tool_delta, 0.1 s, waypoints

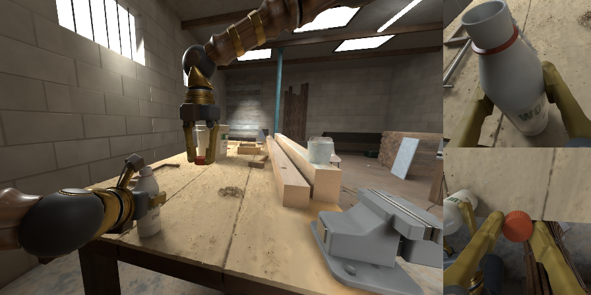R -50 82 364, 0 100 0, 90 0 -45, 32. L -185 189 365, 0 34 94, 100 0 0, 52. Camera 278, 0 16 99, 100 -1 0

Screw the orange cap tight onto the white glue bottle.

R475449489500500483491 L500499500500500500492
